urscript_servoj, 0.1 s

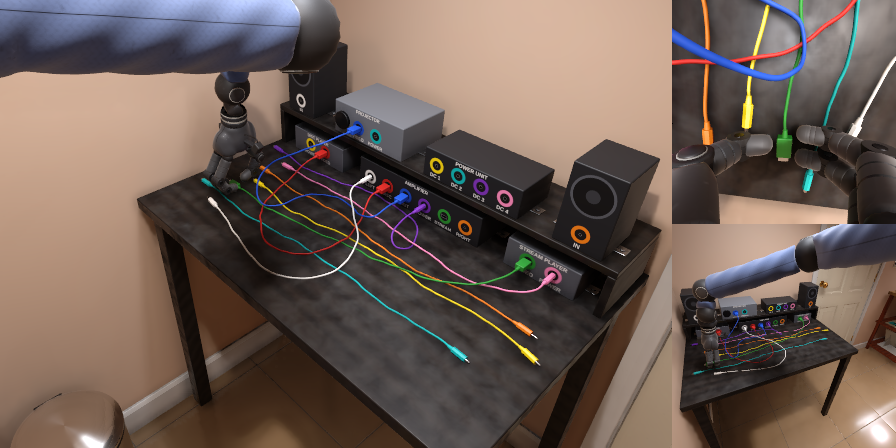R joints 67 58 -89 77 -64 -7 -24, 794 -555 15, 9 6 -99, -66 75 -2, 26, tips 0 -25 159, 15 23 160, -15 24 160. Torso joints 828. Base. Camera -411 -650 775, 80 -10 -60, -12 -99 1
servoj([1.1752, 1.0053, -1.5459, 1.3508, -1.1157, -0.1153, -0.4175])
rq_move(211)
set_thumb([0.000, -0.025, 0.159])
set_index([0.015, 0.023, 0.160])
set_middle([-0.015, 0.024, 0.160])
set_torso([0.828])
set_base([0.000, 0.000, 0.0000])

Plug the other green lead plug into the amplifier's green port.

servoj([1.1637, 1.0005, -1.5471, 1.3449, -1.1018, -0.1241, -0.4161])
set_base([0.000, 0.000, -0.0003])
